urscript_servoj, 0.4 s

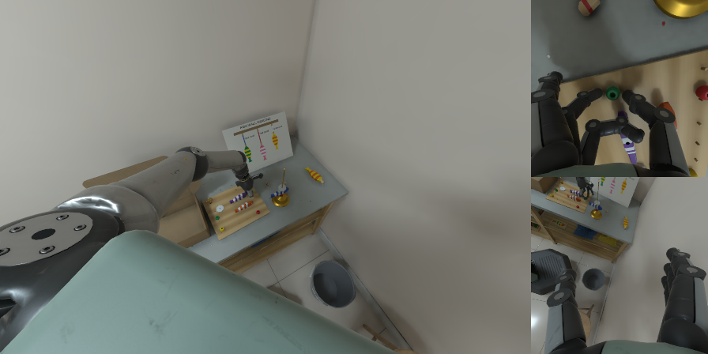R joints 64 117 -62 114 -45 44 126, 413 -467 549, 50 58 -65, 87 -35 35, 126, tips 0 -75 145, 23 74 147, 0 74 147, -23 74 147. L joints 62 25 -114 36 -38 15 149, 613 326 27, 11 -13 -99, -80 -60 -1, 28, tips 0 13 144, 23 -84 142, 0 -33 147, -23 22 98. Torso joints 927. Base. Head 23 52. Camera 124 28 887, 57 24 -78, 39 -92 0
servoj([1.1191, 2.0338, -1.0826, 1.9907, -0.7913, 0.7683, 2.2008]) # right
rq_move(0) # right
set_thumb([0.000, -0.075, 0.145]) # right
set_index([0.023, 0.074, 0.147]) # right
set_middle([0.000, 0.074, 0.147]) # right
set_ring([-0.023, 0.074, 0.147]) # right
servoj([1.0742, 0.4390, -1.9944, 0.6245, -0.6597, 0.2702, 2.6083]) # left
rq_move(199) # left
set_thumb([0.000, 0.013, 0.144]) # left
set_index([0.023, -0.084, 0.142]) # left
set_middle([0.000, -0.033, 0.147]) # left
set_ring([-0.023, 0.022, 0.098]) # left
set_torso([0.927])
set_base([0.000, 0.000, 0.0000])
set_head([0.3986, 0.9006])

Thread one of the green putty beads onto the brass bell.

servoj([1.1184, 2.0319, -1.0815, 1.9897, -0.7920, 0.7677, 2.2012]) # right
servoj([1.0726, 0.4357, -1.9951, 0.6197, -0.6585, 0.2713, 2.6084]) # left
rq_move(206) # left
set_thumb([0.000, 0.014, 0.145]) # left
set_middle([0.000, -0.028, 0.147]) # left
set_ring([-0.023, 0.022, 0.097]) # left
